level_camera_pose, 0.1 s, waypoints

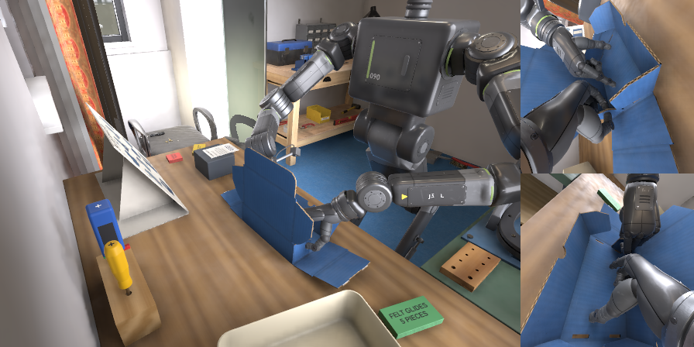R 55 540 637, -1 100 0, 40 0 -92, 71, tips 17 -11 122, 15 105 124, 6 44 74, -10 40 66, -21 39 60. L 104 523 521, -34 87 -36, 74 1 -67, 0, tips 18 -38 106, 19 -52 107, 7 -45 63, -10 -43 56, -22 -42 51. Base. Camera 553, 0 51 86, 100 0 0
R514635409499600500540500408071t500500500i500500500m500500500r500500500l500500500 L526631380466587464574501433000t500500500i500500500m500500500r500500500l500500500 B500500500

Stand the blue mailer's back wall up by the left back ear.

R513638410498600505537505407047t499517500i500483500m500500499 L527633380468587464575500434000t504480487i505521483
